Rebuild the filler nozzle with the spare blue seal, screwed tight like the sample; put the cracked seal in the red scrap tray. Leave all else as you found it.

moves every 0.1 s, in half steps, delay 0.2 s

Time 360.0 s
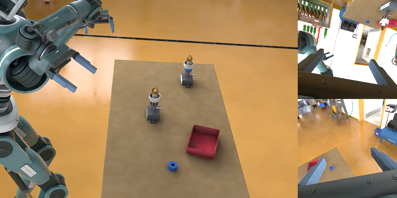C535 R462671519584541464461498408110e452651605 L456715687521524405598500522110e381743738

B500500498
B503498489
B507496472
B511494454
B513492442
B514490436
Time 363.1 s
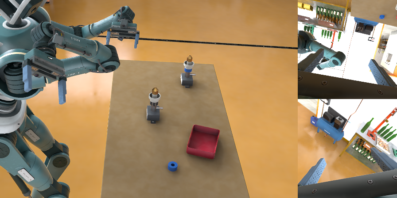C535 R437669493512541409437433461110e472694584 L482714656494524403600500494110e424743727

R495490505481516532500
R497488508481516530500
R497488510481516530500
R497486510481516530500
R498486512481516530500e491570482
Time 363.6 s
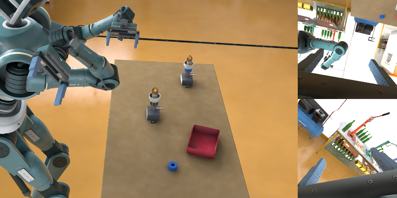C535 R437666495489524404455412483110e472712583 L482714656494524403600500494110e424743727

R500484514481516530500e487566476
R502484514479516529500e483566477
R502482516480516527500
R503482519480516527500e479556495
R505480521479514529500e477554494
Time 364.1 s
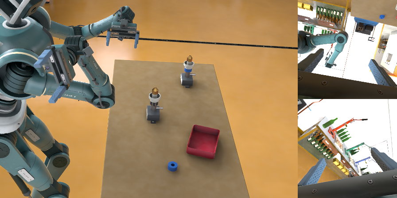C535 R437662499471501404480402505110e469730578 L482714656494524403600500494110e424743727

R507482523479514529500e476556486
R508482526477516529500
R512480526477514529500
R514480528478514527500
R514480530478514527500
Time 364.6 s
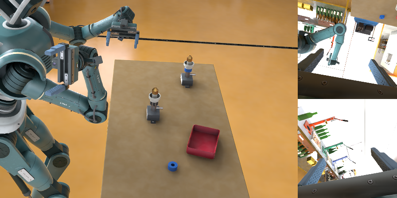C535 R439657505462473411508404526110e462744574 L482714656494524403600500494110e424743727

R518482531476514527500
R519482533476514527500
R521484537476514527500
R521484537476512527500
R524486540474512526500
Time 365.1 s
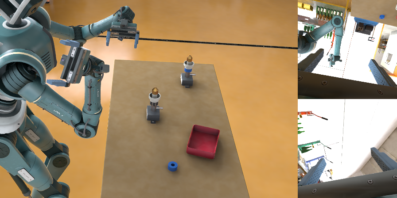C535 R444652514462445426535417543110e453756566 L482714656494524403600500494110e424743727

R526488542474514526500
R530490543476514527500
R532492545474512526500e462524456
R531494547474512524500e460524454
R533498549472512524500
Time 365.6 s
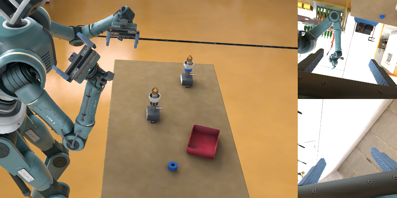C535 R451650526471421446559440555110e443764556 L482714656494524403600500494110e424743727

R535500550472512524500
R535504552472512524500
R538506554472510524500
R538510554472510524500
R538514554472512524500
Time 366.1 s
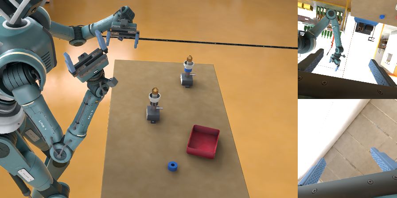C535 R460650539486405471575470559110e433768546 L482714656494524403600500494110e424742727

R538516554470512524500
R538520554470510524500
R540524557470510522500e470494455
R538526554471510520500e474492456
R535526550473508520500e477492462
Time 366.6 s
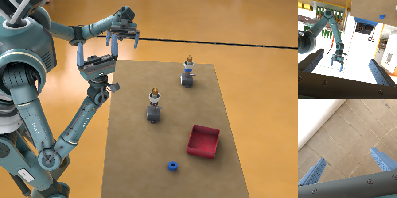C535 R471655554505400498584503555110e425769536 L482714656494524403600500494110e424742727

R528524541478506515500
R518518527484504510500
R510510514
R503502505498502502500
hold
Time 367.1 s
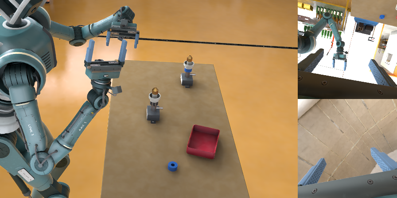C535 R477661563517403514585522548110e421767529 L482714656494524403600500494110e424743727

hold
R505506509495500503470 L505506493503502492462
R513514520489502508500 L510512485508506485500
R522524530482506511500 L515518478513508480500
R525530534480508513500 L520522475516510474500
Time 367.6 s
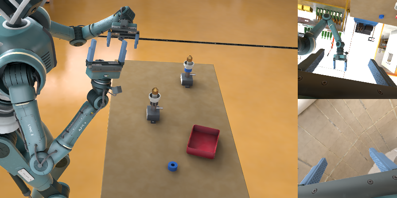C535 R479662565521404518585527546095e420767528 L483716655493527404599494492098e426742726

R527534538478508515500 L524522473519512470500
R526536540476508515500 L524522473521514471500
R527538538476506515500 L524522475521516471500
R527540536476506515500 L522522477520516473500
R527540536476508513500 L522520477520516473500
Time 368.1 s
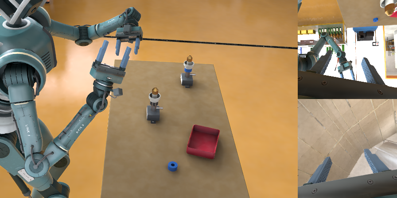C535 R485671575534413535583546533080e417765522 L489721648491544411593472477072e435738720

R525542536476508513500 L523518479520518473500
R523542534476508513500 L523518481520518475500
R522544532474506512500 L523518483522518475500
R522544530474506512500 L523516483522520475500
R522546528476508513500 L523514483522520477500
